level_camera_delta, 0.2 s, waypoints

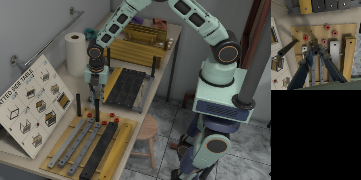R -115 916 1036, 0 100 0, 100 0 -9, 18. Camera 1049, 4 63 78, 100 -7 0

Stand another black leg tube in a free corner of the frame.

R500495500500500500494
